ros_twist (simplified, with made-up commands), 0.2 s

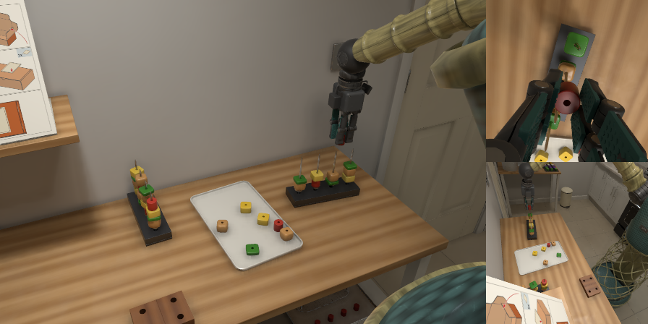R 800 -518 208, 1 0 -100, -97 22 -1, 22. Base. Camera 30 260 814, 72 -42 -55, -50 -86 1

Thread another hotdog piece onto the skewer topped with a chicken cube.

twist: {linear: {x: 0.004, y: 0.031, z: -0.068}, angular: {x: 0.00, y: 0.00, z: 0.00}}
gripper: {position: 0.021}
cmd_vel: {linear: {x: 0.000, y: 0.000}, angular: {z: 0.00}}
